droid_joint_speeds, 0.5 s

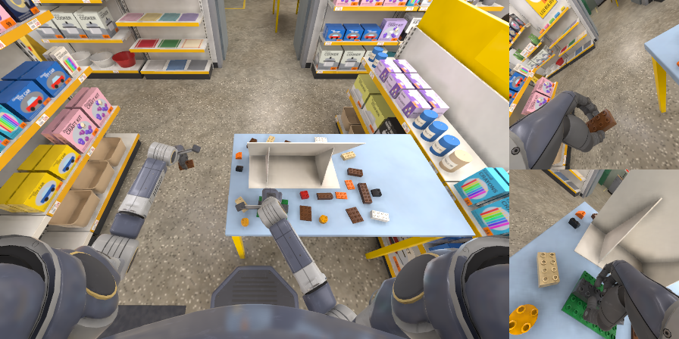R joints 45 -10 -71 90 -32 -57 39, 411 -47 787, 0 0 -100, 100 -10 0, 11, tips 18 28 105, 18 65 106, 6 44 65, -10 42 58, -22 41 52. L joints 48 34 -59 72 13 -58 28, 585 313 845, -1 0 -100, -96 -28 1, 25, tips 17 -27 124, 24 -67 125, 8 -67 124, -10 -43 56, -22 -41 51. Torso joints 665. Base. Head 0 56. Camera 104 1 1514, 56 0 -83, 0 -100 0

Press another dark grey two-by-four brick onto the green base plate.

[-0.01, 0.00, 0.00, 0.04, 0.01, -0.03, -0.02, 0.87, 0.000, 0.000, 0.000, -0.002, 0.002, 0.001, 0.000, -0.001, 0.012, 0.000, -0.002, 0.010, 0.000, -0.002, 0.009, 0.00, 0.00, 0.00, 0.00, 0.00, 0.00, 0.00, 0.89, 0.000, 0.000, 0.000, 0.000, 0.000, 0.000, 0.000, 0.000, 0.000, 0.000, 0.000, 0.000, 0.000, 0.000, 0.000, 0.000, 0.000, 0.000, 0.000, 0.00, 0.00]
